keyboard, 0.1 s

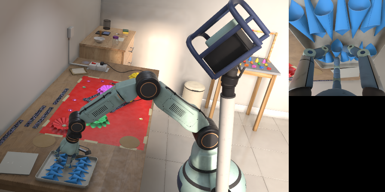R -260 944 1065, -21 98 5, -67 -11 -73, 34, tips 0 -25 148, 20 12 147, -23 13 147. Base. Camera 1722, 6 45 89, 99 -13 0

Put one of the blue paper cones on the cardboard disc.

> d1 r10 e1 x4
